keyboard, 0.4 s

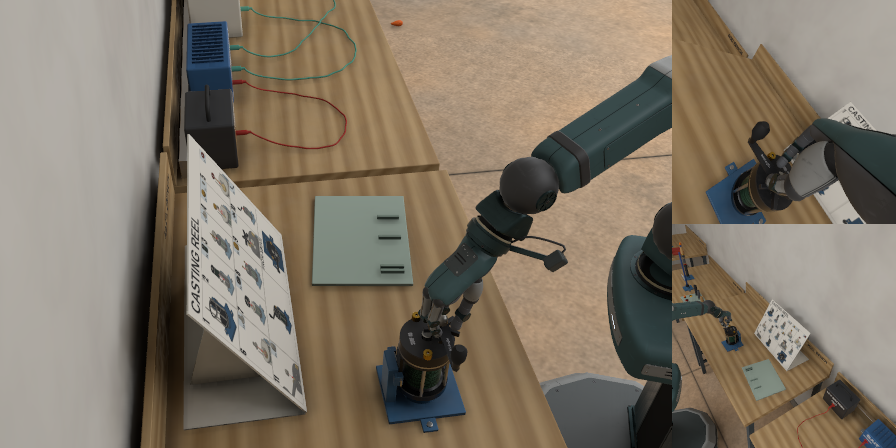R 162 790 673, 0 100 0, -89 0 -46, 5, tips 18 33 124, 16 63 126, 6 44 74. Base. Camera 969, 0 66 75, 100 0 0

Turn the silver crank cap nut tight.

> d2 w36 e4 thumb -3 -5 1
